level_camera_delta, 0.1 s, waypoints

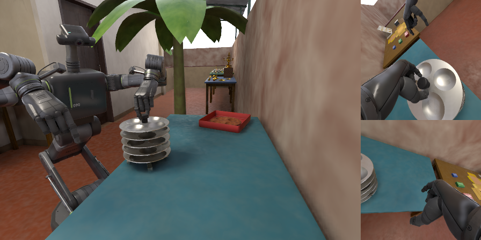R -325 194 508, 13 98 17, 80 0 -61, 56, tips 15 -1 124, 15 95 125, 6 44 74, -10 40 66, -22 39 59. L -152 204 739, 0 100 0, 30 0 95, 26, tips 15 -18 124, 15 -74 125, 7 -43 68, -9 -40 61, -22 -40 54. Base. Camera 407, -1 30 96, 100 3 0

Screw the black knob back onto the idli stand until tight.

R500501500500501500499t500500500i500499500m500500500r500500500l501500500 L499499500499469500501t500501500i500500500m500500504r500500502l501500502 B500500500
